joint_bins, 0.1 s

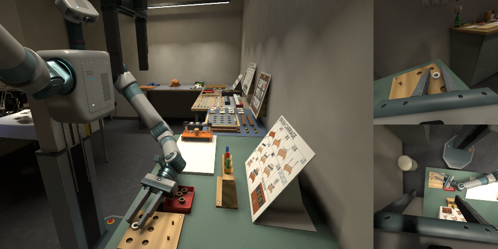R joints 135 58 -101 110 -58 108 -125, 463 -348 512, 0 0 -100, 0 100 0, 128. L joints 37 -2 -69 77 91 -47 116, 417 -341 38, -29 -89 -36, -95 30 0, 36. Torso joints 761. Base. Camera 698 -831 528, -20 93 -30, 98 20 -3

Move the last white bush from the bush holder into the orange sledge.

128 128 128 128 128 128 128 255 128 128 128 128 128 128 128 72 128 128 128 128
